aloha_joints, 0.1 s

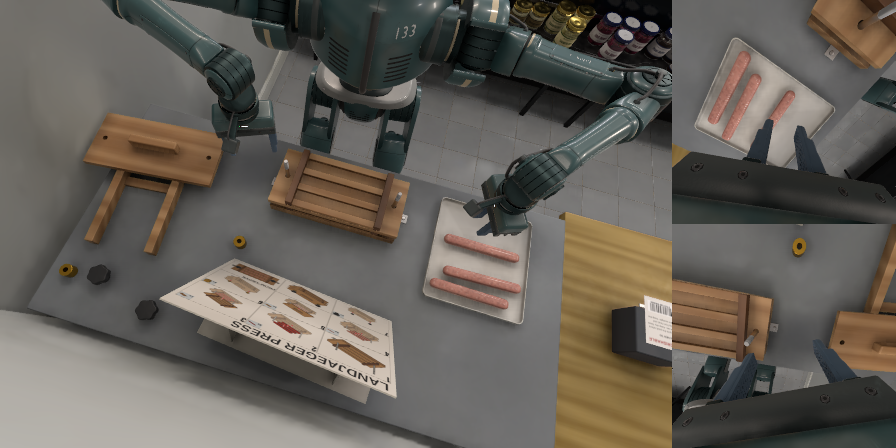R joints 132 54 -118 127 -67 82 46, 342 -205 182, 0 1 -100, 32 -95 -1, 78. L joints 115 69 -108 116 -80 91 -29, 393 313 148, 0 0 -100, -96 -26 0, 30. Torso joints 375. Base. Camera 729 18 835, -36 -2 -93, -20 98 6
[2.003, 1.209, -1.885, 2.022, -1.394, 1.591, -0.514, 0.27, 2.302, 0.949, -2.063, 2.219, -1.163, 1.429, 0.810, 0.71, 0.375, 0.000, 0.000, 0.000]

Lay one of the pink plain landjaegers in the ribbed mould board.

[1.982, 1.229, -1.883, 2.016, -1.414, 1.584, -0.686, 0.27, 2.353, 1.027, -2.094, 2.210, -1.162, 1.491, 0.890, 0.71, 0.375, 0.000, 0.000, 0.000]
